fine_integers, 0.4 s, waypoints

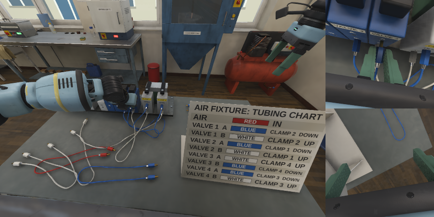R 621 -363 1190, 6 17 -98, 95 -31 0, 110. L 601 213 958, 52 0 -85, -1 -100 0, 15. Base. Head 5 44. Camera 168 7 1371, 72 6 -69, 9 -100 0
62134,-36286,118981,-24475,-17865,-2221,11000,60146,21253,95827,30242,-189,8474,1465,0,0,0,866,7679

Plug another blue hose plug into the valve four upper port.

62125,-36310,118993,-24474,-17863,-2223,11000,61202,21254,95902,30236,-191,8488,2,-4,0,-1,886,7663
